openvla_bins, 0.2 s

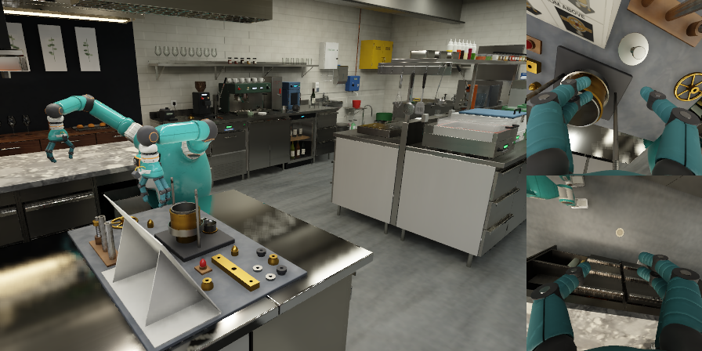R -1019 -90 1760, -1 96 30, -56 24 -79, 67, tips 0 -43 145, 12 42 146, -12 41 147. L -392 89 1254, 1 95 30, -87 -14 47, 69, tips 0 47 145, 12 -41 147, -12 -39 146. Base. Camera 658, 0 -95 -30

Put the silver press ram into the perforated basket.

128 128 128 128 128 128 136 128 128 128 128 128 128 128 128 128 107 137 127 128 137 130 107 128 125 128 128 133 128 128 133 128 128 128 128
